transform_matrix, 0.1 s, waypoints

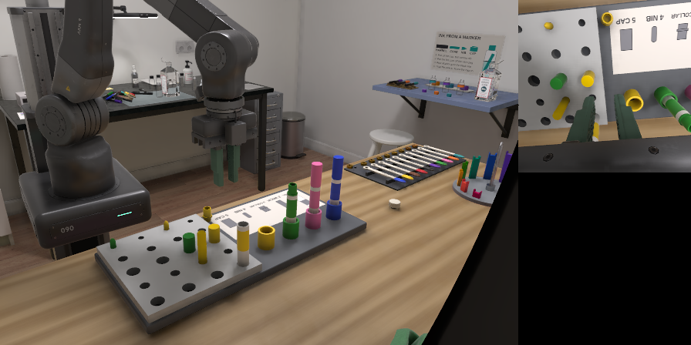R 453 179 161, 0 0 -100, -6 100 0, 22. Camera 1061 -174 464, -75 53 -39, 57 82 1
matrix: -0.998 -0.056 -0.001 0.453 -0.056 0.998 0.002 0.179 0.000 0.002 -1.000 0.161; gripper: 0.022

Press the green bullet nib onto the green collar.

matrix: -0.999 -0.053 -0.001 0.405 -0.053 0.999 0.004 0.063 0.001 0.004 -1.000 0.133
